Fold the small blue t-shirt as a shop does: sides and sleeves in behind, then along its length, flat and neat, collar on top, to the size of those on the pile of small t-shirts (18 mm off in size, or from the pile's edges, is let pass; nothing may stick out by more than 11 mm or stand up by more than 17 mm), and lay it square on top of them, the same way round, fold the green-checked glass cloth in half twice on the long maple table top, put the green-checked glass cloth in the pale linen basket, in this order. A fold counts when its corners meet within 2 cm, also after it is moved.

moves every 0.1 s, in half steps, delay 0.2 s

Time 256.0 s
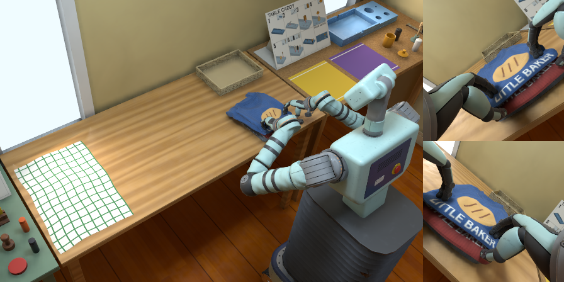C546 R609855631477597498436486575034t513516604i518563605m504563605e698854617 L585855608506597523564514425034t513484605i518437605m503437606e557847525

R497498503m499500500 L497498503
R496498504m499500500 L496498504
R496498504 L496498504
Lm500499500
L500498500
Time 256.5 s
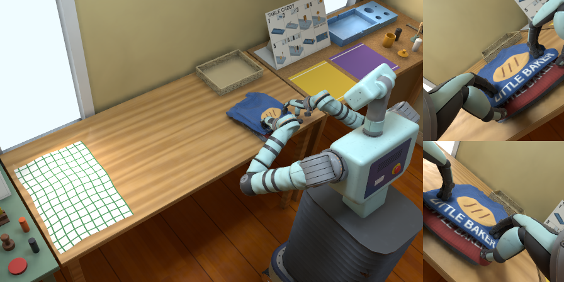C546 R608855632477597498436486575034t513516604i518563605m503562605e698854617 L584855608506597523564514425035t513484605i518437605m504436605e557847526

Lm499499501
Lm499499501
Rt500503500i500497500m500498500 Lt500497500i500503500m499501501
R500498500505500506500t500505500i500495500m500495500 L500498500504500504500t500495500i500505500m500505500
R499498501512500510500i500495500 L499498501510500507500t500495500i500505500m500505500
R499498501512500510500t500504500i500495500m500496500 L499498501511500509500t500495500i500505500m500505500
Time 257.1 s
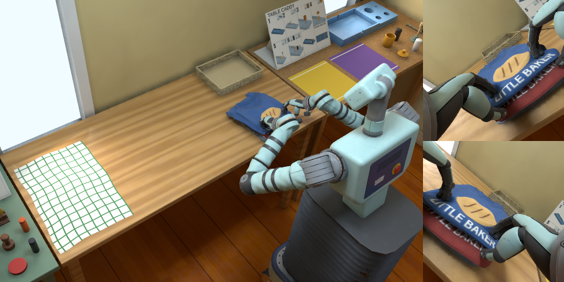C546 R608855633476597499436485575031t513518604i518561605m503561605e697854617 L583855609505597523564515425032t513483605i518438605m503438605e557847526

R499498501509500510500t500504500i500495500m500496500 L499500501509500510500t500495500i500505500m500505500
R499498501509500510500t500504500i500495500m500496500 L499500501508500509500t500496500i500505500m500505500
R499498501511500509500t500504500i500495500m500496500 L499498501510502507500t500496500i500505500m500505500
R499500501510500507500t500504500i500495500m500496500 L499498501511500509500t500495500i500505500m500505500
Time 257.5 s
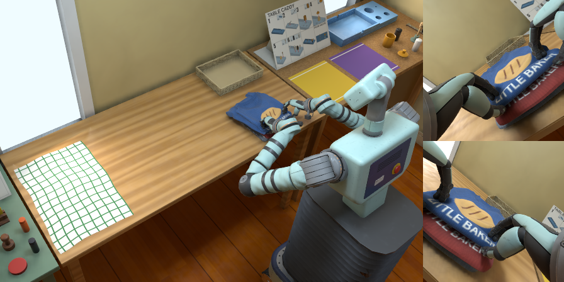C546 R607855634468595507438473573020t513522605i518555605m503555605e701855616 L583855610498595531563525426020t513477605i518445605m504444605e556847524

R499500501510500507500t500505500i500495500m500496500 L499498501511500509500t500495500i500506500m500505500
R497498503510500507500t500505500i500494500m500496500 L497498503510500507500t500494500i500506500m500505500
R497498503507500507500t499506500i500494500m500495500 L497498503507500505500t500494500i500506500m500506500
R499498501t499506499i500494499m500495500 L499498501503500503500t500493499i500507499m500506499
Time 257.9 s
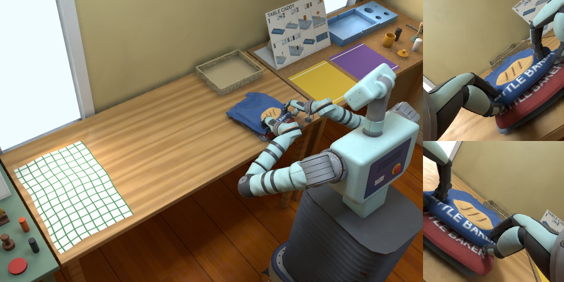C546 R607855634463592515439464571011t513526605i518549606m503551605e704856616 L582855611492592538561535428011t513473605i518450606m504450606e555847522

R499498501501500501500t499508499i500493499m500495500 L499498501501500501500t500491499i500508499m500506500
Rt500504499i500493499m500495500 Lt500496499i500508498m500506499
Ri499493498m500494499 Lm500507499
Ri499493498m500493499 Li499503499m500506499
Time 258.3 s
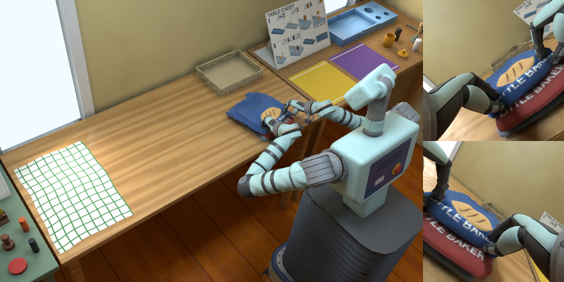C546 R606855635460590517440461570006t513527606i519545606m503547606e705856615 L582854611491591540560538429005t513472606i518454606m503454606e554846522

Ri499498499m500495499 Lt500487497i499505498m500503498
Rt500511497i499495498m501497498 Lt501482495i499508497m500504497
Rt501517495i499492497m501495497 Lt501478493i499511496m501505496
Rt501521493i499489495m501494496
hold
